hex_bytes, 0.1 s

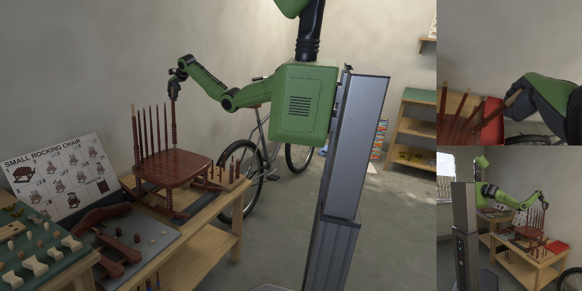R -215 380 1499, -3 100 6, -55 -6 83, 4, tips 14 36 124, 24 63 126, 6 49 124, -11 42 57. Base. Camera 838, 1 39 92, 100 -3 0

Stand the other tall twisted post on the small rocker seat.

7F87FD7FF7F07FE7F5FFF800800800800800800800800800800800800800800800
